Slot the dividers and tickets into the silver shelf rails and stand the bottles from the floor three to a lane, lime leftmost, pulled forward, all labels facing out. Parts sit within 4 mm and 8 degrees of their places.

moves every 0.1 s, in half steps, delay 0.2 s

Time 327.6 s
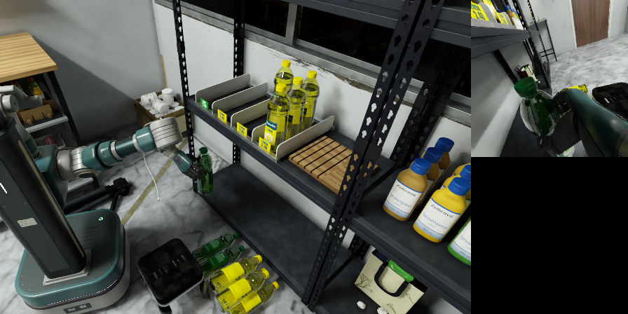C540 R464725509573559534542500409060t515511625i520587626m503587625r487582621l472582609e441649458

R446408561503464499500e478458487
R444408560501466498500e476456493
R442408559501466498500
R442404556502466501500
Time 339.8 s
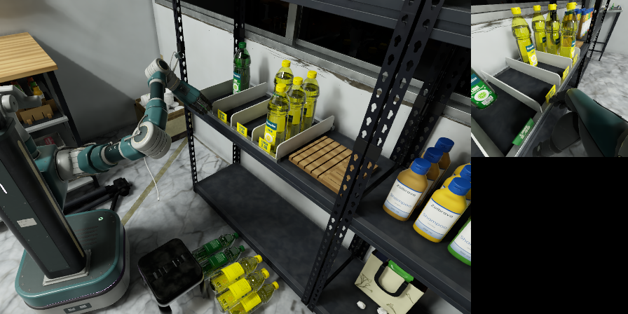C540 R465662523526581552580512441091t515494624i521600626m504600626r487601622l472600605e435643434

R493616468480496507500e506528478
R497616470478496506500e506524485
R500618472479494504500e505518491
R503618471481494505500e505512496
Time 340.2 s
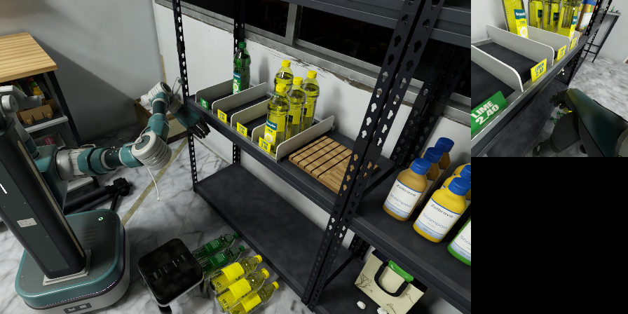C540 R463685516521589541580508441091t515494624i521600626m504600626r487601622l472600605e436648430

R504618473481494505500e507510504
R504618473479494504500e510510515
R506618474479494504500e511510525
R506618474479496504500e515512539
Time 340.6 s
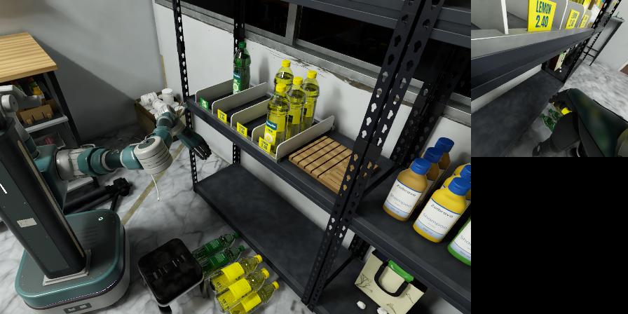C540 R464715509515595527583502444091t515494624i521600626m504600626r487601622l472600605e437651430

R506618474478498501500e519516546
R506618471478500501500e522522554
R507618469478502501500e522530561
R509616468477506500500e522536573
